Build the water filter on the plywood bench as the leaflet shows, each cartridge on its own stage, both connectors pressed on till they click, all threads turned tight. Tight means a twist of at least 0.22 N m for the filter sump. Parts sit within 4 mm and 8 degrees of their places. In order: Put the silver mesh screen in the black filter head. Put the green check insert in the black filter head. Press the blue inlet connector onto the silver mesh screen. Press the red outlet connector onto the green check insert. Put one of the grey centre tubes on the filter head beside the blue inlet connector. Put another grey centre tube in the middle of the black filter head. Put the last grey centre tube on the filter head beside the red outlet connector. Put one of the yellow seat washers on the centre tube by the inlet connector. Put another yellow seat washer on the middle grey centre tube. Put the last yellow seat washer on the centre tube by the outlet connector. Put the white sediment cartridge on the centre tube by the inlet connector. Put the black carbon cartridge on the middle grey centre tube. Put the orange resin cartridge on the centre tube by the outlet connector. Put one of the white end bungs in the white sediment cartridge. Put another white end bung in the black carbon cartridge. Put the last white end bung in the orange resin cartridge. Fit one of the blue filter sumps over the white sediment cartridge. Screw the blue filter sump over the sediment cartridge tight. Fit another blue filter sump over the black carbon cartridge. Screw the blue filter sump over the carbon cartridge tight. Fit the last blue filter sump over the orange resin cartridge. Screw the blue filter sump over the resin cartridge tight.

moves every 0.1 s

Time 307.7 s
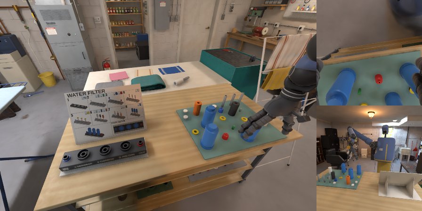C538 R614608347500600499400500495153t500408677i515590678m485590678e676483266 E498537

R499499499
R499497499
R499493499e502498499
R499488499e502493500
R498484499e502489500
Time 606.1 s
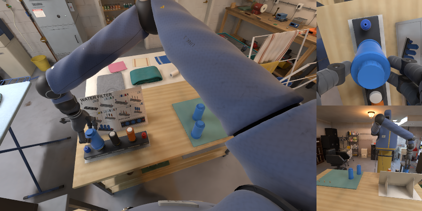C548 R408666345500600501492499600057t500461676i515540678m485539678e500526369 E491548

R500521499
R500513499
R501508498
R500506498
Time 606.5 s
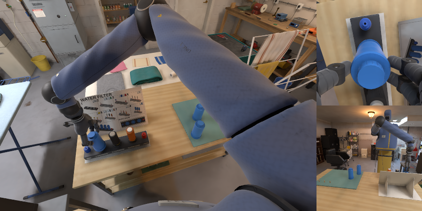C548 R408672345500600501492499600057t500461676i515540678m485539678e498532370 E491548

R500505499
R500504499
R500502499
hold
hold
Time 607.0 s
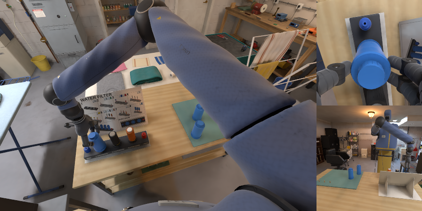C548 R408675345500600501492499600057t500461676i515540678m485539678e498533370 E491548

R500499499500506500500
R500499499499513500500
R500499499499519500500
R500499498500525500500
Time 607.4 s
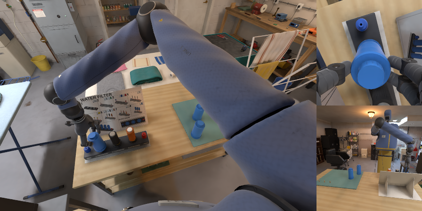C548 R408675345500600500510500600057t500461676i515540678m485539678e499536371 E491548

R499499498500536500500
R499499499500545500500
R500499499500548500500
R500499498500549501500
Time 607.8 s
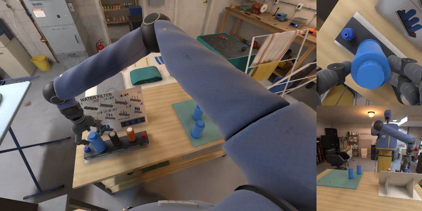C548 R408675345501600500567499575057t500461676i515540678m485539678e501544372 E491548

R500499499500549501500
R500499499499548500500
R500499498500549500500e506520502
R500499498500549500500
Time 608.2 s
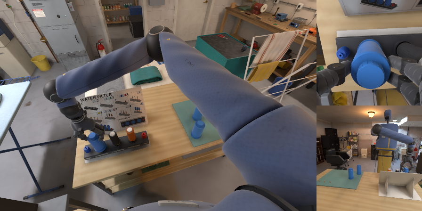C548 R407675345501600500600499509057t500461676i515540678m485539678e504553374 E491548

R500499498500548501500
R500499498500548501500
R500499498500549501500
R500499498500549500500
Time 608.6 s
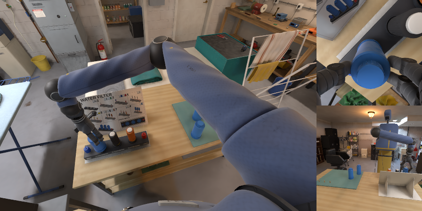C548 R407675346500600499579500439057t500460676i515539678m485539678e507562374 E491548

R500499498500549500500
R500499499501549501500
R500499499501549501500e503512500
R500499499500545500500e500493501
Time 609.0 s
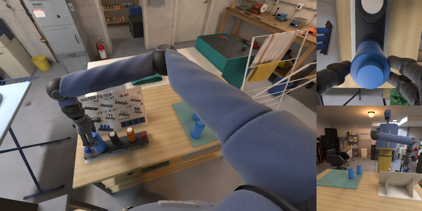C548 R408675346500600499516499401057t500460676i515539678m485539678e509569374 E491548

R500499498500544500500
R500499498501543500500e502506500
R500499499501542500500
R500499499501542500500e499496500
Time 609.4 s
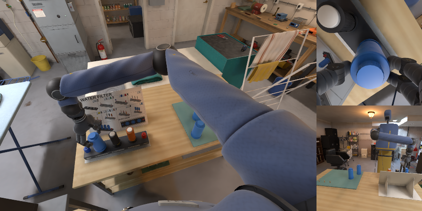C548 R408675346500600500452499412057t500460676i515539678m485539678e509569375 E491548

R500499498500543500500e498494500
R500499498500542500500
R500499499500543500500e500501500
R500499498501542500500e497492500
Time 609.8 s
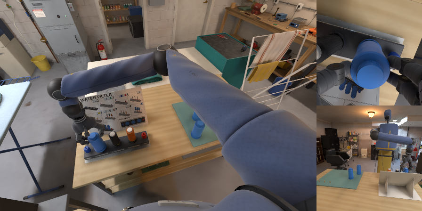C548 R408675346499600499408499460057t500460676i515539678m485539678e509568375 E491548

R500499498501543500500
R500499498500543500500e500509499
R500499498500543500500e498495500
R500499498500543500500e497492500
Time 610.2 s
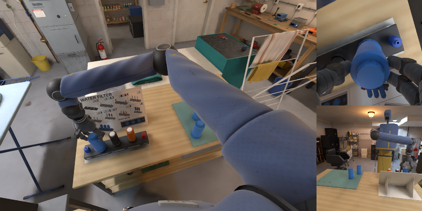C548 R408675346499600501403499525056t500460676i515539678m485539678e509568375 E491548

R500499498500542500500
R500499498500535500500e499496500
R500499498500528500500e494480500
R500499498500517500500e495482500
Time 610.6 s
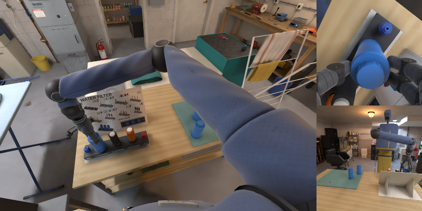C548 R408675345500600501430499571056t500460676i515539678m485539678e507563375 E491548

hold
hold
Rt500522495i500482496m500482496e499497500
Rt500509499i500493499m500493499e498490500
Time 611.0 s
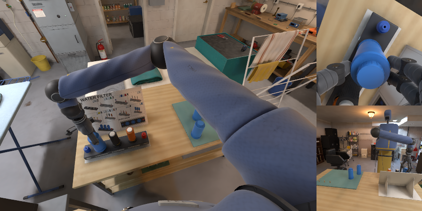C548 R408675345500600501434499575057t500460676i515539678m485539678e507561375 E491548

Rt500499500i500501500m500501500e498489500
R500498499499499500500t500498500i500502500m500502500e498487500
R500492499t500497500i500503500m500503500
R500484499500499500500t500496500i500503500m500503500
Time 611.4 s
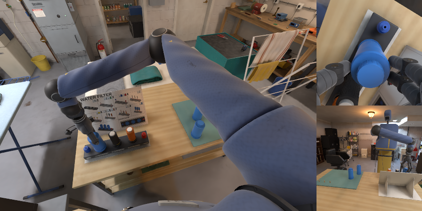C548 R408673346500600500434500575062t500457676i515542678m485542678e506554375 E491548

R500481499t500495500i500504500m500505500
R500482499t500497500i500503500m500503500e495469498
R500489499t500498500
hold
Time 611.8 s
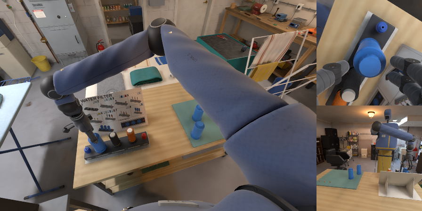C548 R408669346500600501433499574070t500454676i515545678m485545678e505547374 E491548

hold
hold
hold
hold
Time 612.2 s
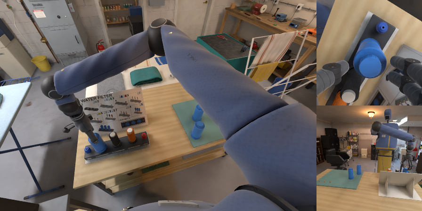C548 R408669346500600500433500574070t500453676i515545678m485545678e505547374 E491548

R500499498500489500500t500508500i500492500m500491500
R500499498500476500500t500503500i500498500m500497500
R499498499500464500500t500512499i500491499m500491499e495485497
R499498499500455499500t500505500i500495500m500494500
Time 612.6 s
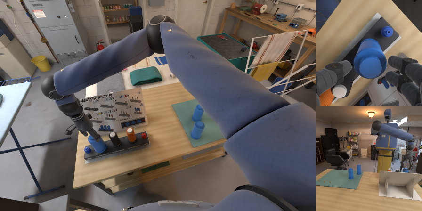C548 R408669345500600500412500548059t500459676i515541678m485540678e504543374 E491548

R500499499501451500500t500504500i500495500
R500499499500451500500t500503500i500497500m500497500e495481496
R500499499500450500500t500501500i500499500m500499500
R499499499500451500500t500506499i500495499m500495499e491479493
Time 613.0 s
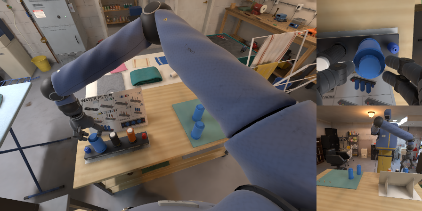C548 R408669346500600500403500475049t500464676i515536678m485535678e501534372 E491548

R500499499500451500500t500500501i500499500m500499500
R500498499500451500500m500501500e492478492
R500499499500450500500
R499498499500450500500t500499500e488478489
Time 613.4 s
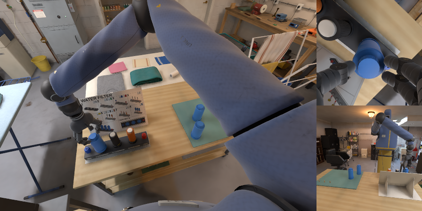C548 R408669346500600500448500415047t500465677i515534678m485534678e497524368 E491548

R499498499500451500500
R500499499500451500500e488479488
R500499499500450500500
R500498499500449500500
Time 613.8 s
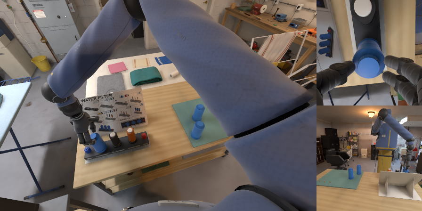C548 R408669346500600500522500402048t500464677i515534678m485535678e492514362 E491548

R500499499500448500500e485480484
R500499499500449500500
R500498499500450500500
R501498499500455500500e495494494
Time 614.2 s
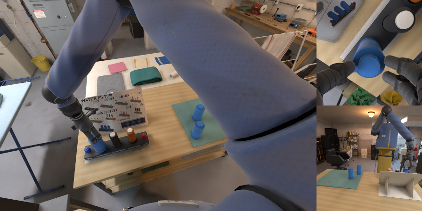C548 R408669346500600500584499446048t500464677i515534678m485535678e485504354 E491548

R501499499500457500500e501503502
R501499500500459500500e502504503
R500499500500458500500e498500499
R500499499500461500500e499501500
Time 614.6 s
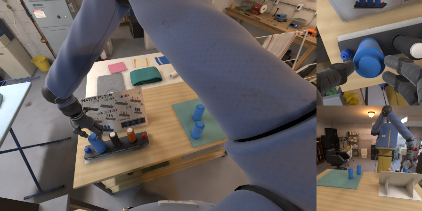C548 R408669346501600500600499509048t500464677i515534678m485535678e484504354 E491548

R500498498500468500500e505507506
R500499498500478500500e508512510
R501499499500490500500
hold
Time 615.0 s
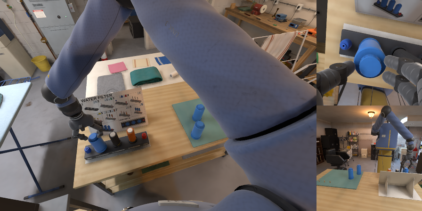C548 R408669346501600500591500542048t500464677i515534678m485535678e486506356 E491548

hold
hold
R500499499
Rt500504500i500497500m500497500
Rt500505500i500496500m500495500
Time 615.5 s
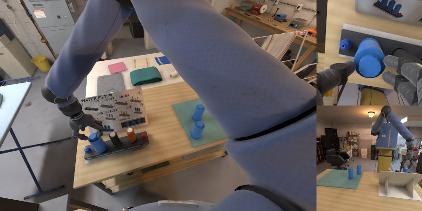C548 R408669346501600500591500542045t500466677i515533678m485533678e486506356 E491548

Rt500505500i500496500
Rt500505500i500496500m500495500
Rt500505500i500496500m500495500
Rt500505500i500496500m500495500
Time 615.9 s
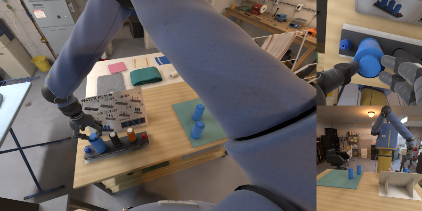C548 R408669346501600500591500542034t500472677i515528678m485527678e486506356 E491548

Rt500500499i500496500m500495500
Rt500499499i500496500m500495500
Rt500499500i500496500m500501500
Ri500496500m500501500
Rt500504499i500498499m500496499
Rt500514495i500491497m500488496
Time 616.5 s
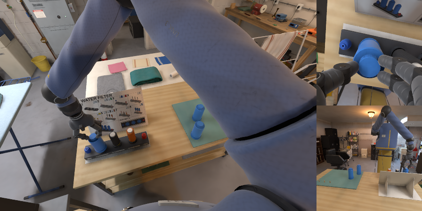C548 R408669346501600500591500542032t500471677i515524678m485525678e486506356 E491548

R500499499500501500500t500517494i500489496m500486496
R500499499500510500500t500517494i500488496m500487496e508513510
R500499499500522500500t500517494i500487496m500486496
R500499499500535500500t500518493i500486495m500485495
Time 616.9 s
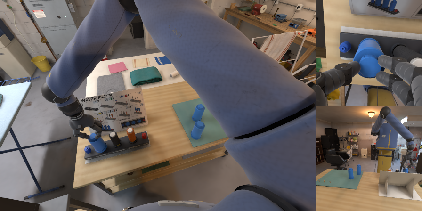C548 R408669346501600499596500526028t500473676i515524677m485523678e489510359 E491548

R500499499501545500500t500519493i500485495m500484495
R501499499501549500500t500522491i500483494m500482493
R501499498500550500500t500524490i500481493m500480493
R500499498500550500500i500482493m500481493e513524513
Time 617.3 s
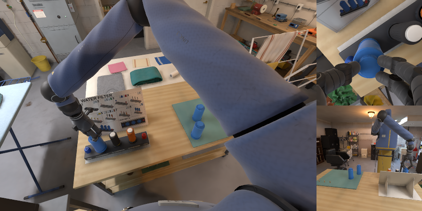C548 R408669346500600499590499456027t500473676i515523677m485522677e495521366 E491548

R500499498500551500500
R501499498500550500500
R501499498500551500500e510524509
R500499498500550500500
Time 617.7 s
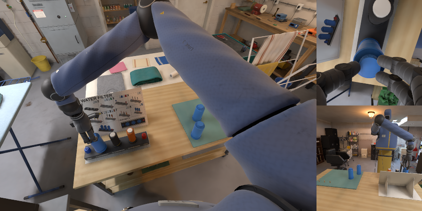C548 R408670346500600499542499409027t500473676i515523677m485522677e500531370 E491548

R500499498500550500500
R500499498500550500500
R500499498500549500500e505521504
R500499498500548500500
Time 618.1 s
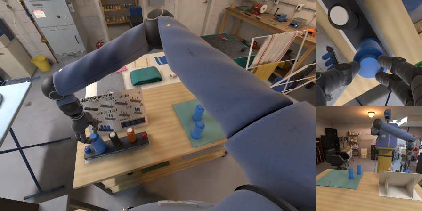C548 R408669346499600500458500409027t500473676i515523677m485522677e504541373 E491548

R500499497500548500500
R500499498500548500500
R500499498500547500500e504518503
R500499498500548500500
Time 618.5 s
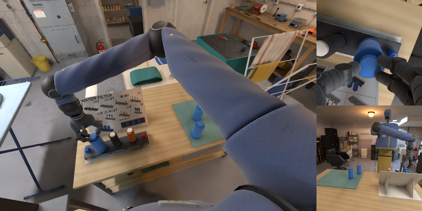C548 R408670346500600500408500461027t500474676i515523677m485522677e506550374 E491548

R500499498500548500500
R500499498500548500500
R500499498500548500500e502517500
R499499498500548500500
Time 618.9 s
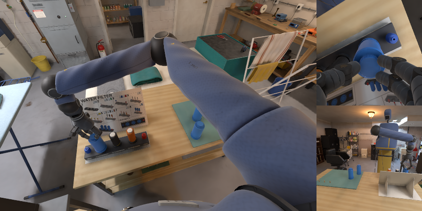C548 R408670346500600500403500524027t500474676i515523677m485522677e507558375 E491548

R499499498500544501500e503507501
R500499498500535501500e500489501
R500499499500524500500e495482500
R499499499
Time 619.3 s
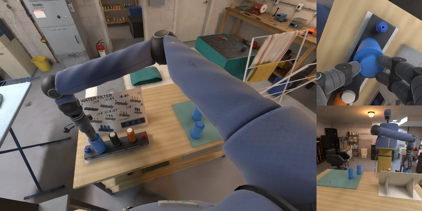C548 R408669346500600500436500577027t500474675i515523677m485522677e507555375 E491548

R499498499500502500500
hold
hold
Rt500514496i500490497m500489497e499496500
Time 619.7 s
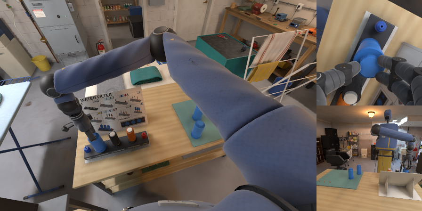C548 R408668346500600500438500578027t500474675i515523677m485522677e507553375 E491548

Rt500501500i500499500m500499500e498489500
Rt500499500i500501500m500501500e498487500
R499499498500497500500t500498500i500503500m500503500e499489500
R500499498500488500500t500497500i500504500m500504500e498490499
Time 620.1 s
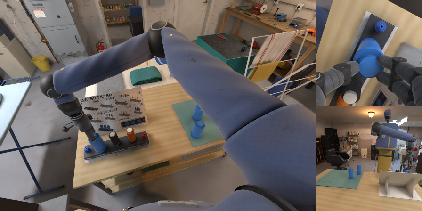C548 R408669346500600500437500578031t500471676i515524678m485524678e505549374 E491548

R500499499500477500500t500493500i500508500m500510500
R500498500500465500500t500493500i500508500m500510500
R500500499500456500500t500496500m500507500e496482497
R499499498500453500500
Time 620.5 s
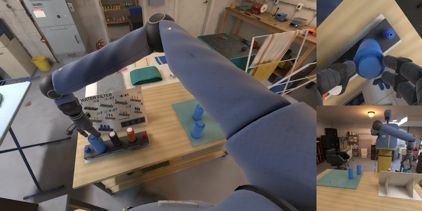C548 R408668346500600500407500537047t500464676i515533678m485534678e504541373 E491548

R500499499500451500500
R500499499500452500500e497491498
R500499499500455500500
R500499499500456500500
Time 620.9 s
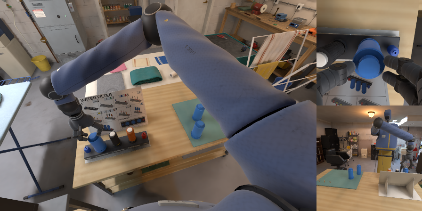C548 R408669346500600500406500466048t500464676i515534678m485535678e502536372 E491548

R500499499500455500500e493481494
R499498499500451500500
R500498499500450500500
R500499498500451500500e491479491
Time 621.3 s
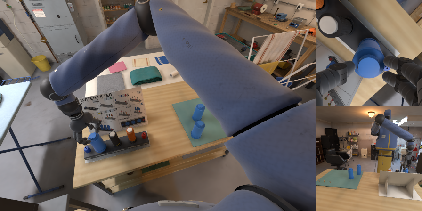C548 R408668346500600500453500412048t500464676i515534678m485535678e499526369 E491548

R500499499500450500500
R500499499500450500500e489478489
R500499499500450500500
R500499499500450500500e488478487
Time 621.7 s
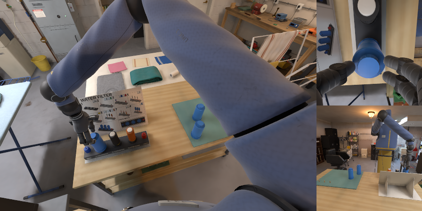C548 R408669346500600500528500404048t500464676i515534678m485535678e493516363 E491548

R500499499500450500500
R500498499500449500500e486479484
R500498499500452500500
R500499499500457500500
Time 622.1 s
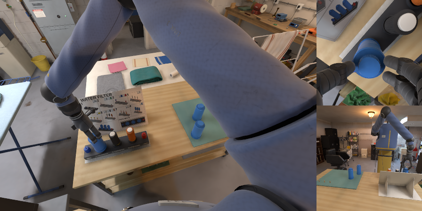C548 R408668346501600500586499450048t500464676i515534678m485535678e487506356 E491548

R501499499500459500500e493491492
R500499499500460500500e501502502
R500499500500460500500
R501499499500464500500e500501500
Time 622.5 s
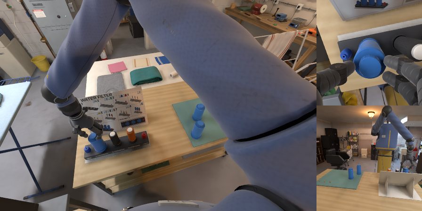C548 R408669346501600500599499510048t500464676i515534678m485535678e484503353 E491548

R501498498500469500500e507508508
R501499499500480500500e508511510
R500499499500492500500
hold
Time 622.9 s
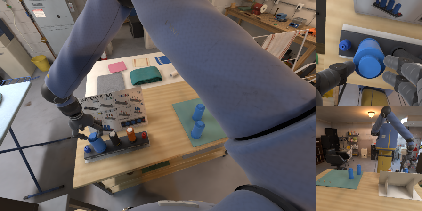C548 R408669346501600500591500541048t500464676i515534678m485535678e486506356 E491548

hold
hold
hold
Rt500504500i500496500m500495500
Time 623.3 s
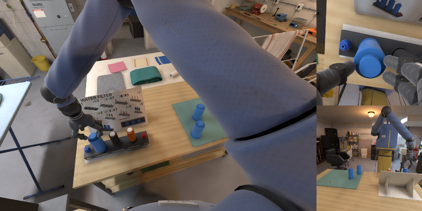C548 R408669346501600500591499541048t500464676i515534678m485535678e486505356 E491548

hold
Rt500504500m500495500
Rt500504500i500496500m500495500
Rt500504500i500496500m500495500
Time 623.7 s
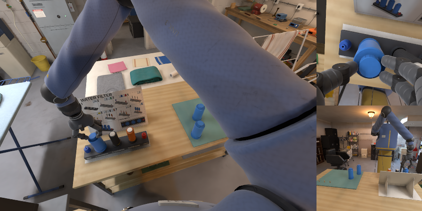C548 R408669346501600500591499541037t500470676i515529678m485528678e486506356 E491548

Rt500504501i500496501m500495500
Rt500504501i500496501m500495500
Rt500499500i500496500m500495500
Rt500501500i500499500m500499500
Rt500512496i500492497m500492497
Rt500523492i500485495m500485495
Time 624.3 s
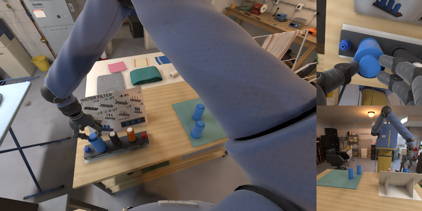C548 R408669346501600500591499541030t500472677i515525678m485524678e486505356 E491548

Rt500529488i500479492m500479492
R501499499500502500500
R501499500500512500500m500479492e510515512
R501498500500524500500
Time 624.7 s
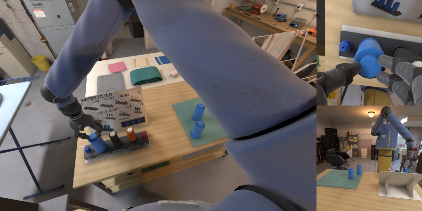C548 R408669346501600500594499533027t500475676i515524678m485523678e488508358 E491548

R501498500500537501500i500479493
R501499499500547500500
R501499499500550500500e512524514
R501499499500551500500
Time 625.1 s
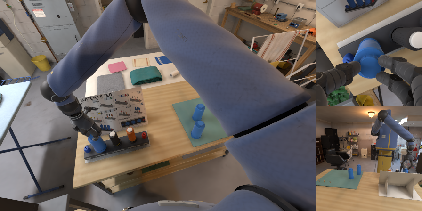C548 R408669346500600499595500469027t500474676i515524678m485523678e494517364 E491548

R501499498500551500500
R501499498500550500500
R502499498500550500500e511523510
R501499497500550500500
